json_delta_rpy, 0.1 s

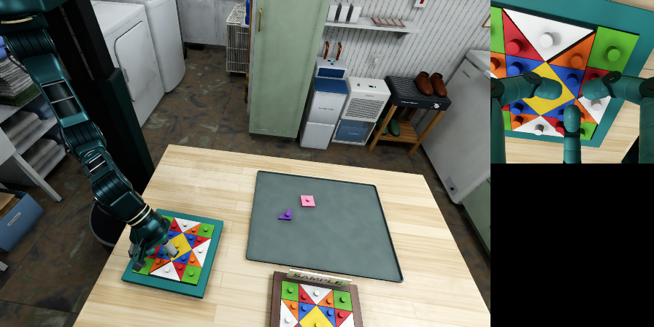R 550 414 57, 0 0 -100, -50 -87 0, 24, tips 0 -20 136, 17 10 136, -17 10 137. Base. Camera 848 628 732, -69 3 -73, 1 100 4

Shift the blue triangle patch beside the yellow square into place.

{"arm": {"position": {"x": -0.4, "y": -0.3, "z": -4.0}, "rotation": {"roll": 0.0, "pitch": 0.0, "yaw": 2.3}}}
